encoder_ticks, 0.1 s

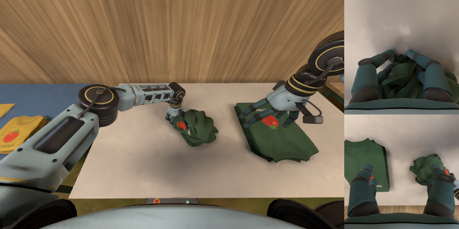R joints 143 82 -124 127 -73 101 135, 354 -316 260, 0 0 -100, 0 100 0, 112, tips 19 -66 131, 19 66 131, -19 66 131, -19 -66 131. L joints 86 -2 -114 54 -79 68 7, 529 -20 15, 0 0 -100, 67 -74 0, 24, tips 19 17 131, 19 -22 131, -19 -24 131, -19 28 131. Torso joints 689. Base. Head 0 52. Camera 129 -2 582, 61 0 -79, 0 -100 0
3676,2977,635,3492,1214,3192,3579,112,19,-66,131,19,66,131,-19,66,131,-19,-66,131,3022,2023,751,2663,1147,2820,2129,24,19,17,131,19,-22,131,-19,-24,131,-19,28,131,689,0,0,2048,2047,2639

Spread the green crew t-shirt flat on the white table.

3676,2977,635,3492,1214,3192,3579,112,19,-66,131,19,66,131,-19,66,131,-19,-66,131,3022,2023,751,2663,1147,2820,2129,15,19,12,131,19,-17,131,-19,-18,131,-19,28,131,689,0,0,2048,2047,2639
